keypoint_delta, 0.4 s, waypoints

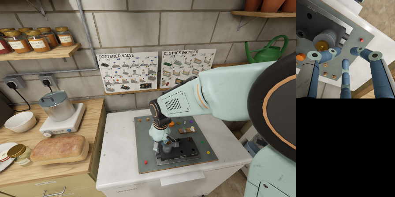R 52 542 310, 0 100 1, -99 1 -15, 25, tips 0 -21 146, 18 10 146, -18 10 147. Base. Camera 704, 0 63 78, 100 0 0

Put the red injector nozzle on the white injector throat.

R442562471503500500494499499t500500500i500500500m500500500 B500500500
